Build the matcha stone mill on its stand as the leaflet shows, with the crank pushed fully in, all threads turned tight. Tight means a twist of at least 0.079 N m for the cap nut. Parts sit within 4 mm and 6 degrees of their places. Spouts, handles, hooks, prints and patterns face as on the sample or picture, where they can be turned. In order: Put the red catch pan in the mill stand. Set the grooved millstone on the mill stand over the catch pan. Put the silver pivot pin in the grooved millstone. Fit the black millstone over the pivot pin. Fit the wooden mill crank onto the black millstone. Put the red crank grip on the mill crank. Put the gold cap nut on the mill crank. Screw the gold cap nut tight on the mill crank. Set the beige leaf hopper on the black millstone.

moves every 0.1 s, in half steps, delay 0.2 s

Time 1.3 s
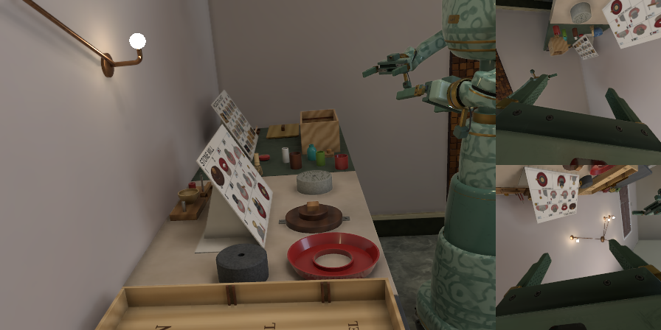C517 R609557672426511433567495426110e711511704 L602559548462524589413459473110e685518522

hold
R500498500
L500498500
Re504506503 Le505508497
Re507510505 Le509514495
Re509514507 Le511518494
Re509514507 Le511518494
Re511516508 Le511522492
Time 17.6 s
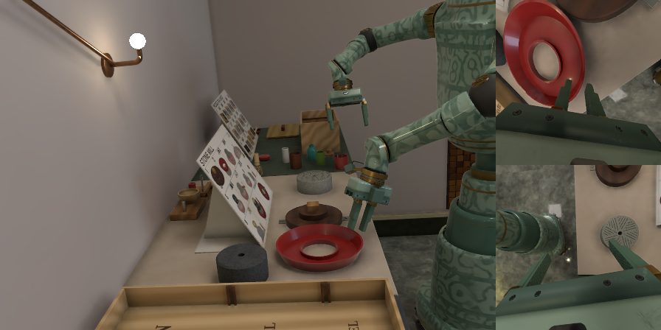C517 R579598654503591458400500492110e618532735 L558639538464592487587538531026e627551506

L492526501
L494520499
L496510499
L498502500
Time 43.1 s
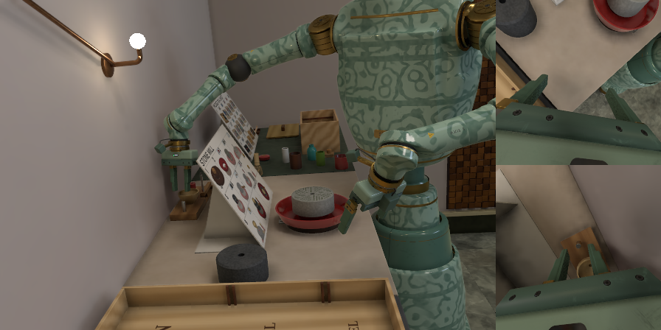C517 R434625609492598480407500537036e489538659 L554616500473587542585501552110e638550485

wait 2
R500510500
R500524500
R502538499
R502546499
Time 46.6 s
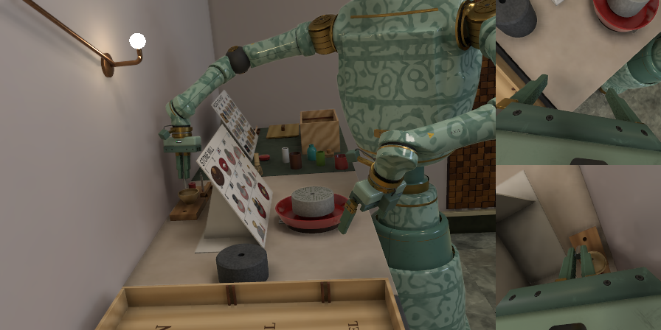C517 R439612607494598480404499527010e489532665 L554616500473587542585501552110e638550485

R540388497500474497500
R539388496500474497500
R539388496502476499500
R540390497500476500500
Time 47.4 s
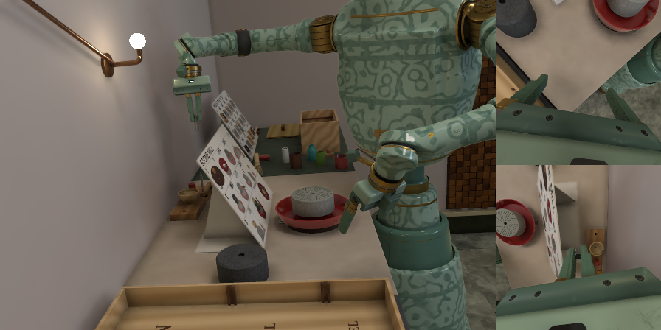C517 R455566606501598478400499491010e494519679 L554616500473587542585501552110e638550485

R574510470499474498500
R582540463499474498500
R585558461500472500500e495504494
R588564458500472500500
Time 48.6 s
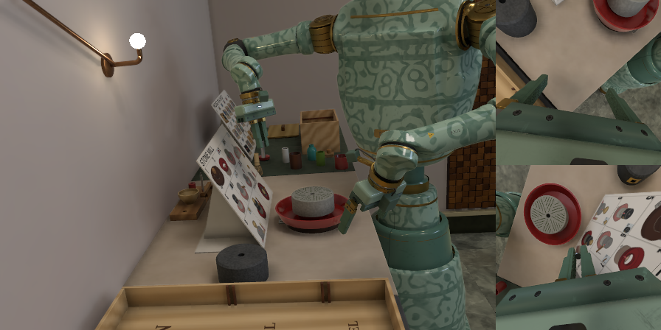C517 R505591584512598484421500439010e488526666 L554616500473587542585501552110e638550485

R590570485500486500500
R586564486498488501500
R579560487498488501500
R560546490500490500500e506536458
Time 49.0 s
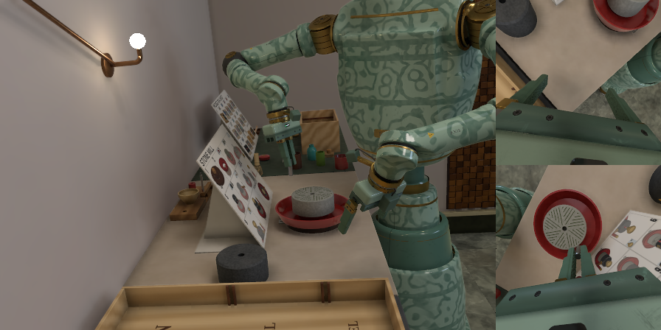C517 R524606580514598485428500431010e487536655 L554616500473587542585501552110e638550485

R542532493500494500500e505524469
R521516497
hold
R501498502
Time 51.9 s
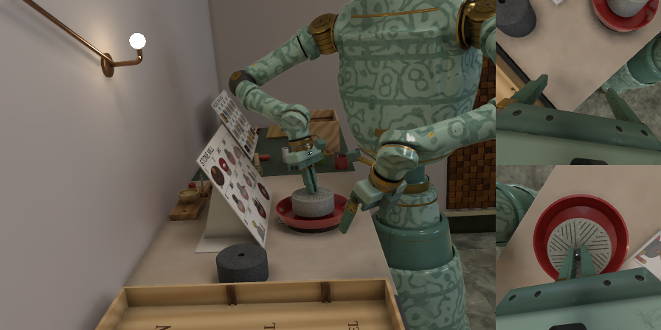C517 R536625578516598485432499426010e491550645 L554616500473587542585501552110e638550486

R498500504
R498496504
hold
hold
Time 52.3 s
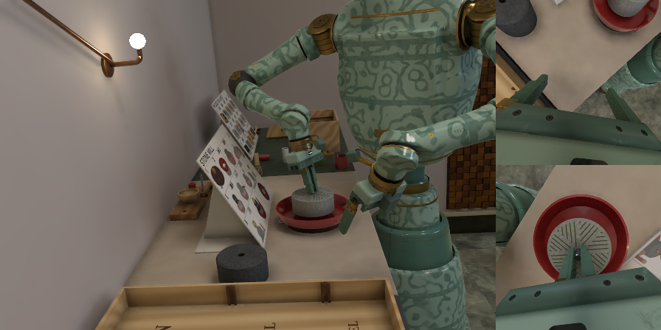C517 R536625578515598485432499426010e491550645 L554616500473587542585501552110e638550485

R500496500
hold
R500496500500500500518
hold
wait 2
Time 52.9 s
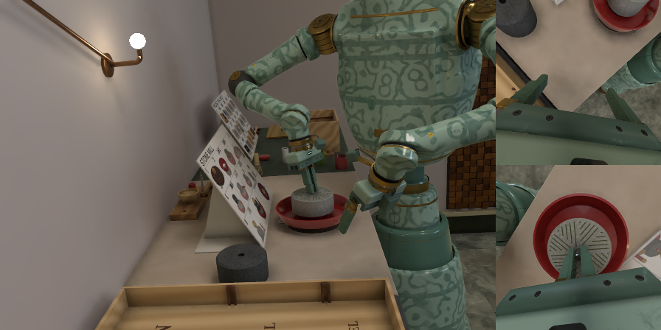C517 R536625578515598485432499426012e491550645 L554616500473587542585501552110e638550485

R501498502
R501484502
R500468500
R500450500
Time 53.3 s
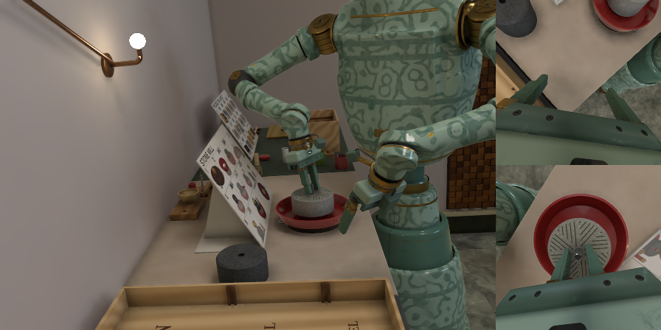C517 R536624578515598485432499426028e491550645 L554616500473587542585501552110e638550485

R500436500
R500442500
R501458502
R501478502
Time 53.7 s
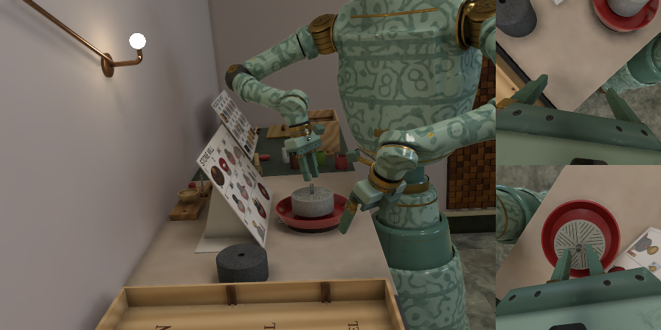C517 R536613578515598485432499426028e489545645 L554616500473587542585501552110e638550485

hold
hold
hold
L523500509
L545500519
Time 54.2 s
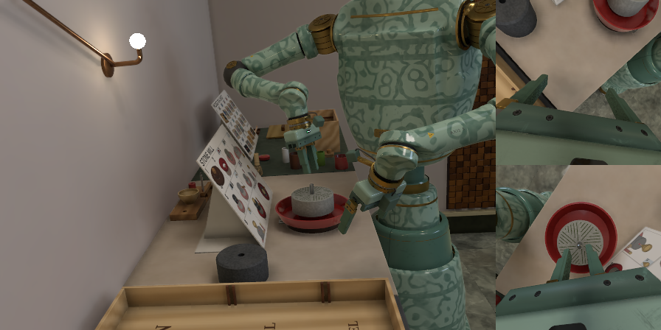C517 R536609578515598485432499426028e488542645 L554616500473587542585501552110e638550485

L557500522
L554498522
L534498515
hold
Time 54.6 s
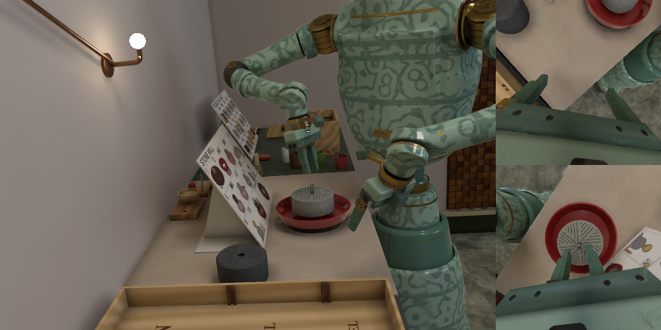C517 R536609578515598485432499426028e488542645 L561616503473587542585501552110e645550485

hold
L500500500
hold
B500502496
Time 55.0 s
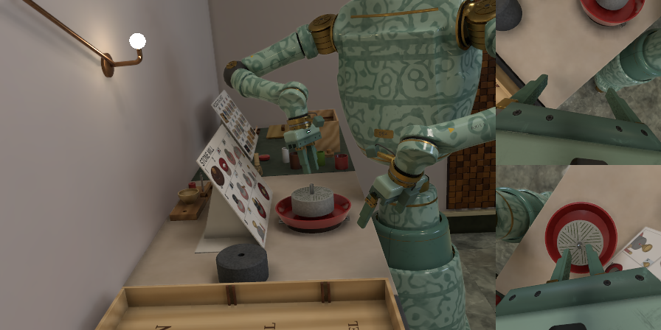C517 R536609578515598485432499426028e488542645 L565616505473587542585501552110e650549484

B501506489
B503512481
B504517474
B505521466
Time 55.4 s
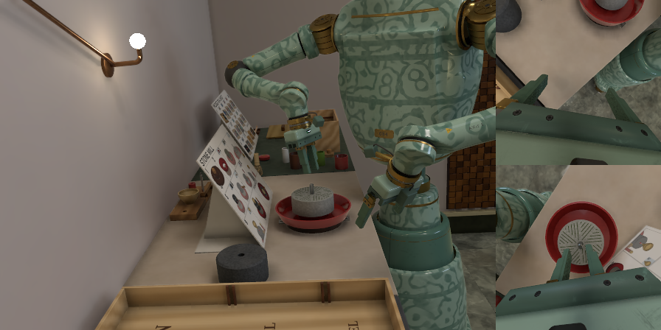C517 R536609579515598485431499428028e489542646 L564616505474587542586501550110e649549483

B507525458
B508528452
B509533445
B510537439
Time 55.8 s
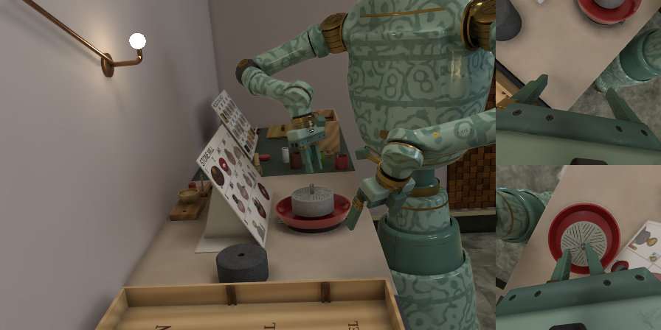C517 R538609579513598483424499435028e497542651 L559616502479587545591501541110e641549473

R501498498 B511540434
B512542429
B513544425
B514547421
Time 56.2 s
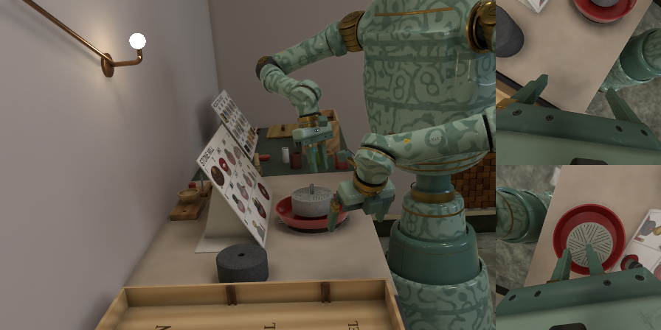C517 R542609579510598481413499450028e514542657 L548616500487587548597501524110e625549457

B515549418
B516551416
B516551415
B516552413
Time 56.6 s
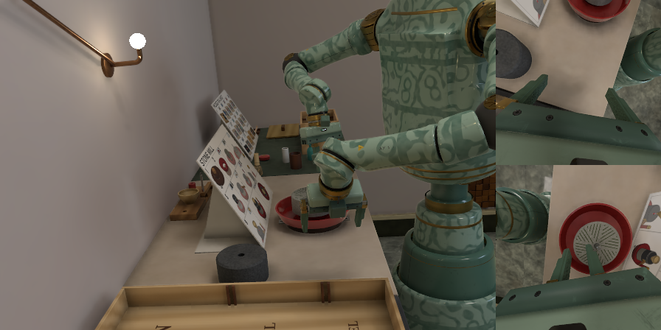C517 R548609577505598479403499475028e543542660 L533616500500587550600501497110e592549437

B515551413
B515550415
B516550415
B515549418
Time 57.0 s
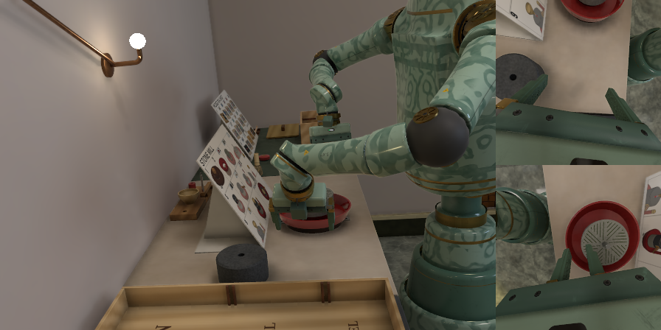C517 R552609575500598479400499497028e563542658 L520616503511587548597501475110e569549429

B514548420
B513545424
B513543428
B512540433
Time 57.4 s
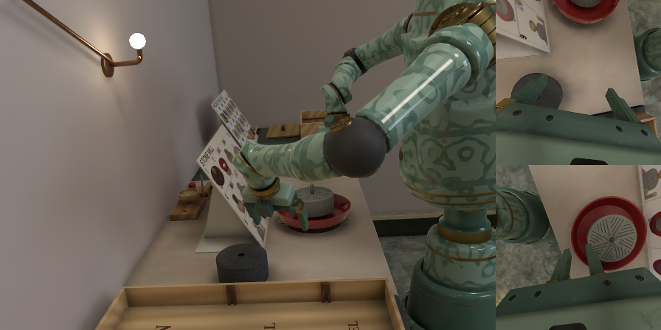C517 R555609572495598479402499520028e586542649 L508616509523587544588501453110e537549427

B510537438
B509533445
B508529451
B507525458
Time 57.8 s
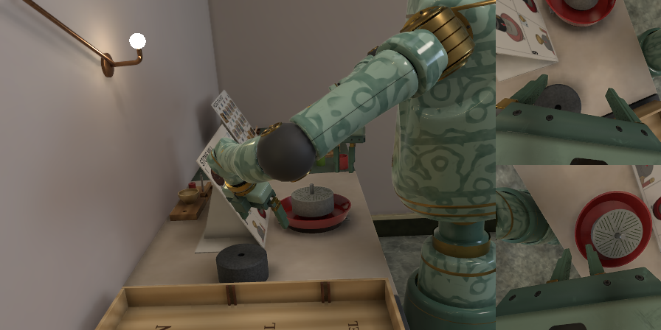C517 R558609569491598481408499539028e603542639 L499616517531587539578501437110e511549430

B505521466
B504516473
B503512480
B501507488
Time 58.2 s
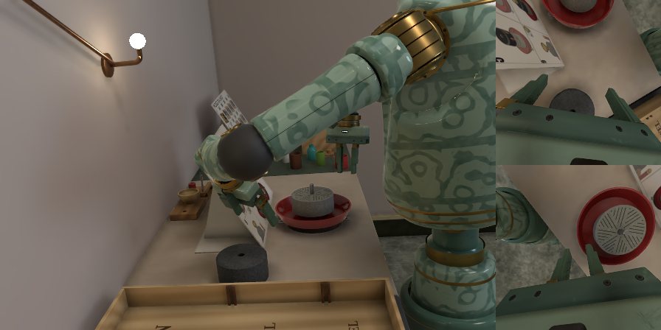C517 R559609567489598482413499549028e613542630 L494616522535587535570501429110e495549435

hold
hold
hold
hold
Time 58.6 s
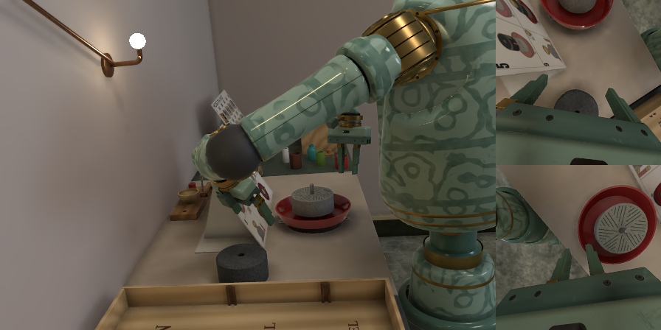C517 R560609567488598482415499552028e616542627 L494616523536587534568501426110e490549437

hold
hold
R482504485498502501540 L495504487498498501482
R462512469497504502540 L485510474
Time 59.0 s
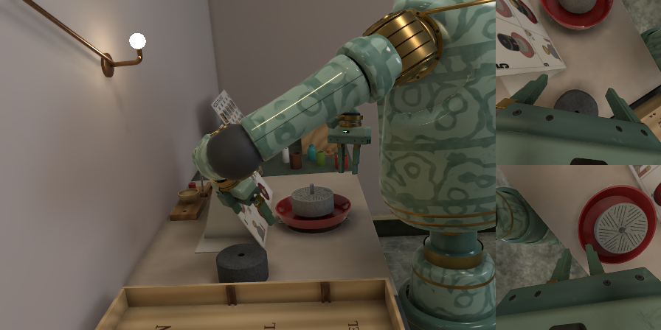C517 R559609567488598482414499552028e616542627 L494616523536587534568501426110e490549437

R439518450495504503540 L470518451497496502500
R426522439496506505534 L457524432496496505500
R417524430494508506500 L445530419496494505500
R415526427494508506500 L438534416495494503500
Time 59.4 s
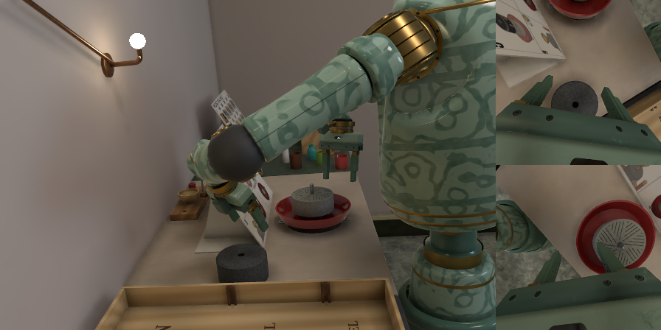C517 R550612559487597480416500554083e608546624 L489619516534588533569500428092e491549433

R412528426494508506500 L441540421495494503500
R411526429494508506500 L449540435496496505500
R411526429494506506500 L464534454
R411526429494504506500 L477524472497498502500
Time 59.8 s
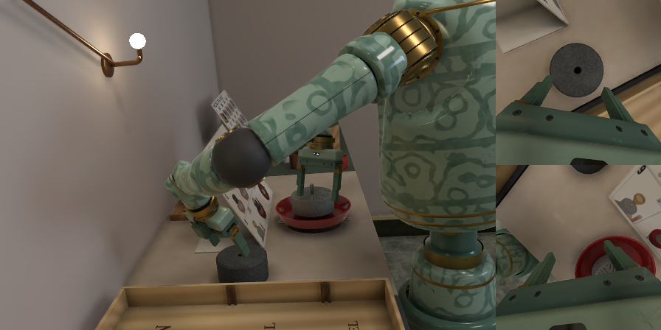C517 R532618544482596477419499559092e590554614 L477626500530590532572500431092e493549425

R414528429496504505500 L490512487
R415530431496504505500
R413530437494508506500
R415530443493510508500 L500498500
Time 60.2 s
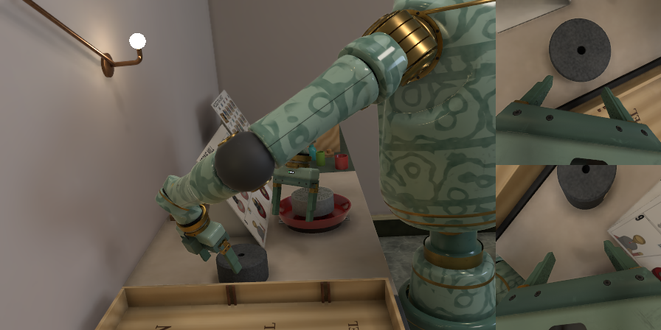C517 R514624529480594474421500561092e576560598 L473631494529591531573500432092e494550424

R429526455492512509500
R445520469492510509500
R471510486494506506500
R489504497498504504500
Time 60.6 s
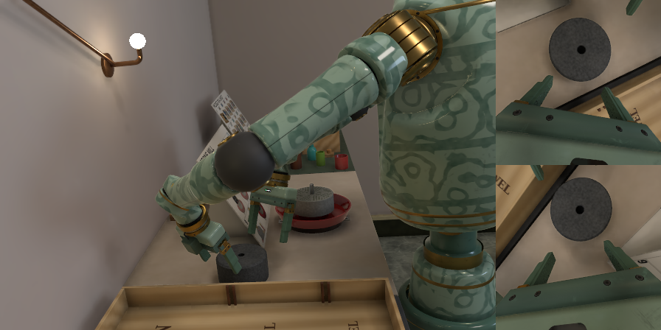C517 R497630518474592470426500567092e568563580 L472631494529591531573500432092e494550424

hold
R501500502
hold
hold
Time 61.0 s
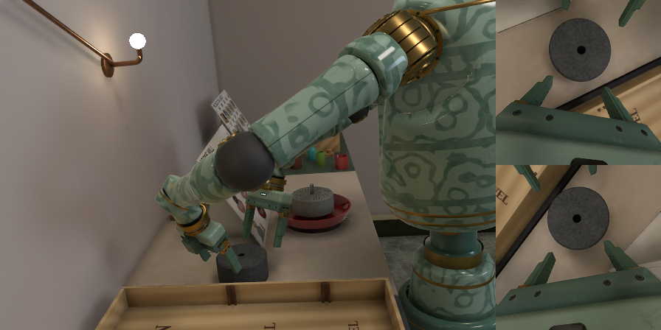C517 R495631517471591469427500569092e567564577 L473631494529591531573500432092e494550424

hold
R498506504 L500508504
R493516508 L499516510
R492528509 L499528514
R492536507 L501536513
R493538499 L506538510
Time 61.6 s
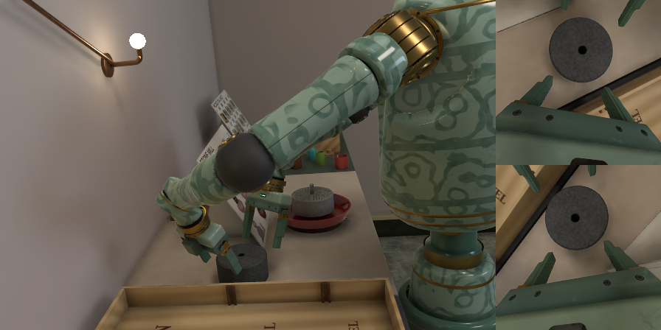C517 R494632518471591469427500569092e567565576 L472632495529591531573500431092e494551426

R492532493 L508530509
R491520489 L510520510
R491508489 L511510512
R489502485 L512502514
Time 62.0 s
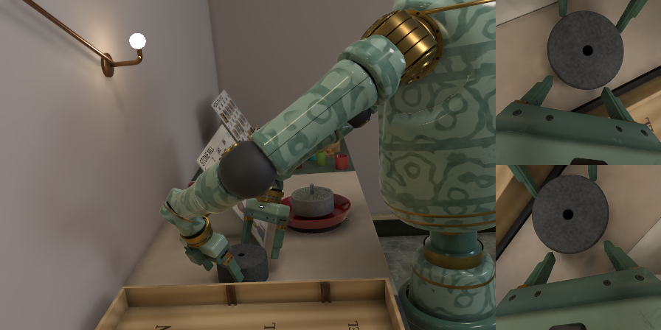C517 R492640518471591469427500568092e567567571 L473640498529591531573500432092e495555430

R487500485 L515500514
R484498484 L518498520
R482496480 L520498523e497498506
R483488482498502504497 L522492522
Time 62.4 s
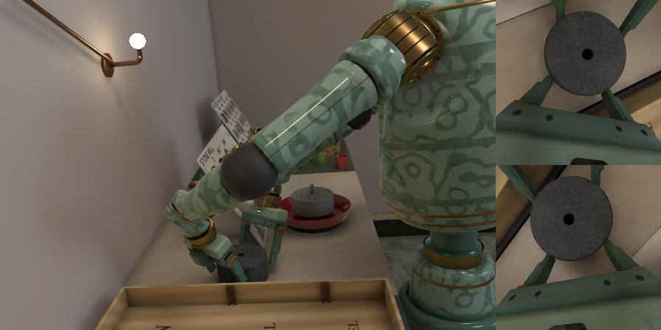C517 R491641517472591470427500568094e565566567 L474641499528591530573500432093e495556431

R484478484 L524482521
R483462482 L524466521
R485446481 L523454519
R486442480 L524452518
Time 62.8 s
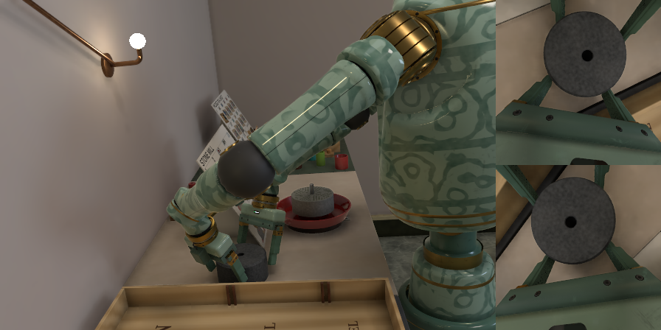C517 R490641516474592471426500567095e564566565 L474641500526592528574500432095e494555431

R486448480 L524458518
R485462481492502507500 L523472519
hold
L525492520
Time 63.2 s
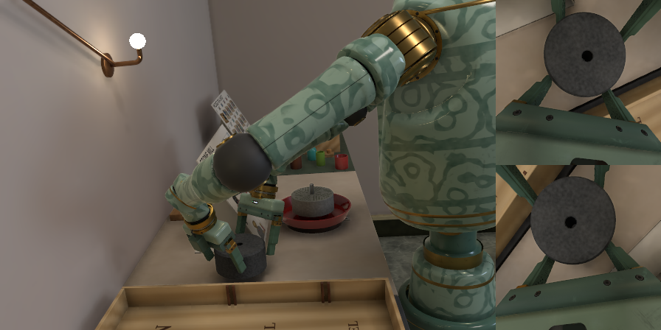C517 R490634516474592472426500568095e564564569 L474633500526593528574500433095e493551428

hold
R490482483 L526490522
R497474490492504507500 L534486531
R504466500492506507500e505494534 L544478544508506493500
R516456516492510507500 L553468562508510493500
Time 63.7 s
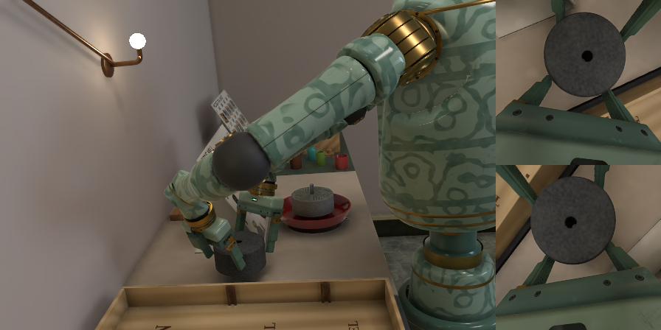C517 R490633516474592472426500567095e564563570 L474632500526592528574500433095e493551428

R525450527492512507500 L562460573509512492500
R530448533492510507500 L568454579509512492500
R534446536492510507500 L572450581509512492500
R535446538492510507500 L572450581509512492500
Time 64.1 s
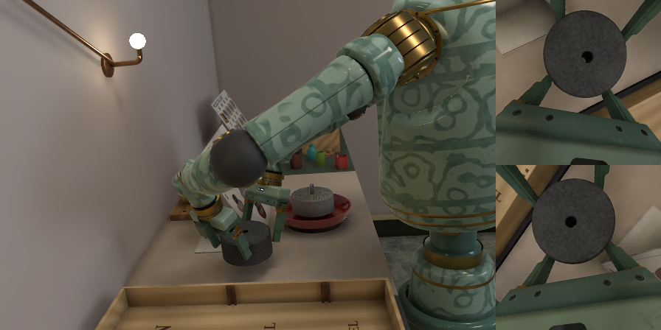C517 R496628523473592473429499570095e567562581 L479628507527593527571500430096e492550431

R533448538492510507500 L572450581509512492500
R533450539491510505500 L573450583509512492500e488494551
R533452541493510504500 L573452583509512492500
R532458544494510506500 L574456585510512490500
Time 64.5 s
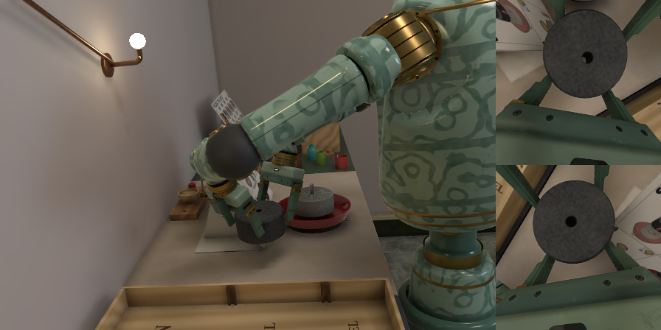C517 R506620534470592475434499575095e575560597 L489620519528593524567500425096e490549438

R533462546492510507500 L575460586510510490500
R534466547492508507500 L576464588508510491500
R532466548494508506500 L573466587509510492500
R530468549495508507500 L573466587511510491500
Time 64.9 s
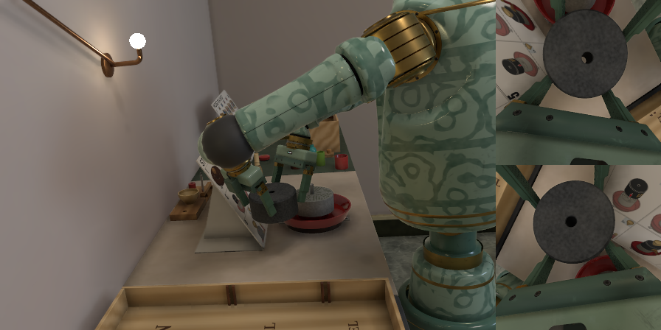C517 R516613546469592477439500579095e586556609 L498614533530593523562499421096e488548450

R530470549495508507500 L575466586510510490500
R533474550494510506500 L577468587508510491500
R534478552494510506500 L577472587508510491500
R532484553495510507500 L576478588508510491500
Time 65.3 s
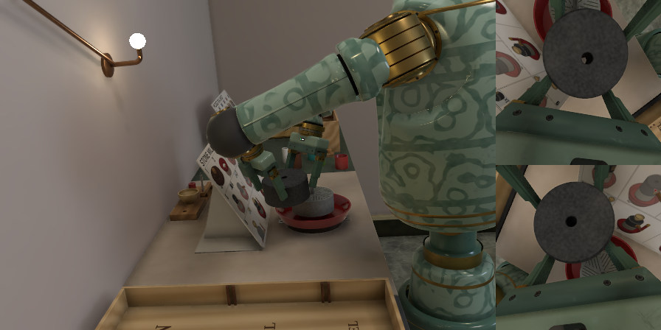C517 R525609560468592479443499582095e598552619 L507610547531593521557500418096e489547465

R531490551495508507500 L576484585508510491500
R530492549495508507500 L574484582508508491500
R528492546495508507500 L574484578510508490500
R523492536497508506500 L564484565510508490500
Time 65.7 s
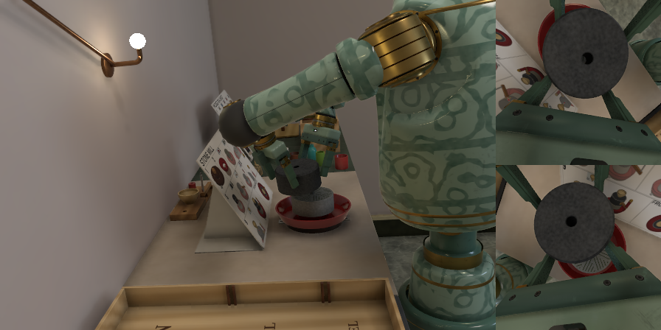C517 R536607574466592480449500586095e614547625 L516609562532593518551499414096e494547481

R513492523 L553484548
R499490507 L537484529
L530484517506502490500
R487490489
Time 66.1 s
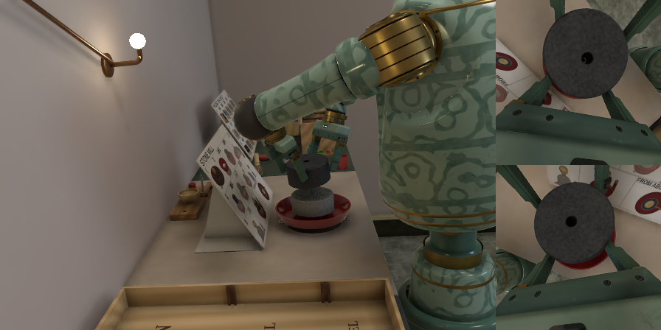C517 R544608584465592481453500588095e626543627 L524609574533593518548500412096e501548493

hold
R489490488497500506500
hold
hold
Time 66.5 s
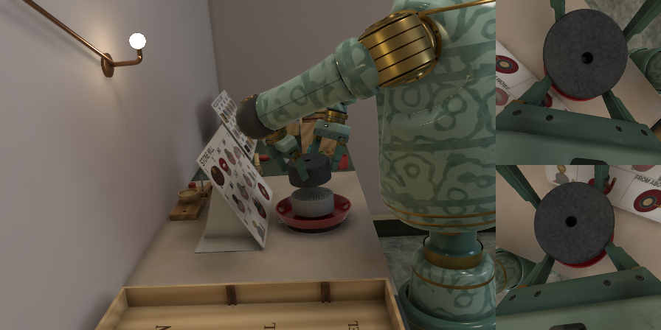C517 R544608585465592481453500588095e627543627 L524609575534592518547500412096e501548493

hold
R488494486494500510500 L527486507504500495500
R489498485492500514500 L529486506502500499500
R490502483490500515500 L531490506498500501500
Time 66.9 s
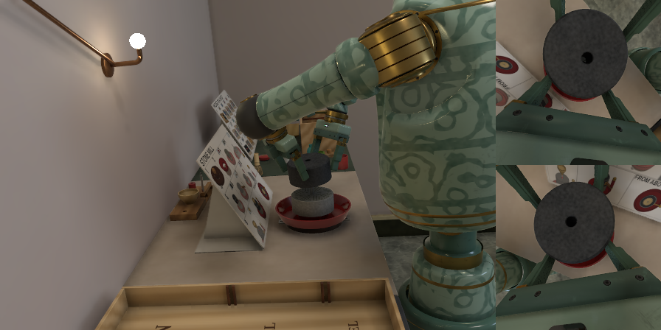C517 R544608585465592481453500588095e627543627 L524609575534592518547500412096e501548493

R492504482490500515500 L531492506498502501500
R490508483492500514500 L528498505500500500500
R488508484493500511500 L527502507502500496500
R488504486 L527502507503500494500
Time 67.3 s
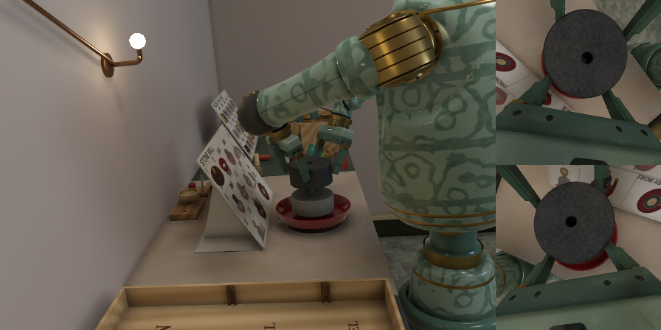C517 R545611584459588477453501588095e631544627 L525610574527595513547499412096e502546495

R486500487 L526500508
R486494487
R486490487 L526490508
hold
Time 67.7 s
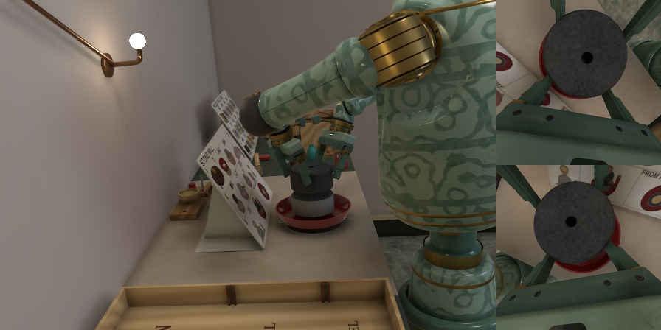C517 R545614584458587476453502588095e632546626 L525613573526596512547498412095e503547496

hold
R486494487 L524494509
R486502487 L524502509
R486508487 L526508508
R486512487 L526512508
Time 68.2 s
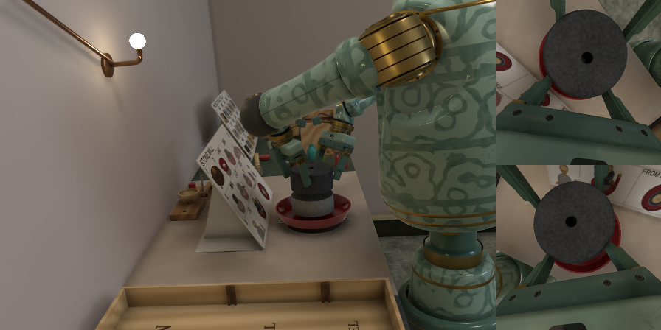C517 R545615584458587476453502588095e632546626 L526614574526596512547498412095e503548496

R486510487 L526510508
R486504487 L524506509
R486496487
R486496487
